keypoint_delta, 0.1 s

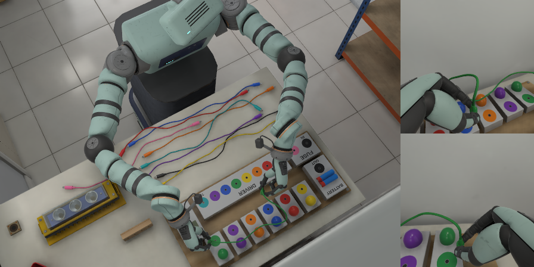R 8 1250 178, 62 79 0, 0 0 -100, 2, tips 12 30 104, 13 50 105, 5 38 55. L 175 1192 320, -54 78 -32, -50 0 86, 2, tips 12 -30 104, 14 -50 105, 6 -38 55. Base. Camera 2180, -1 92 39, 100 1 0

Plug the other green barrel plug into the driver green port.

R504502503502498496502498505t501504499i500496499m500500499 L500500500501500496497500504t501495499i501505499m500500500 B500500500
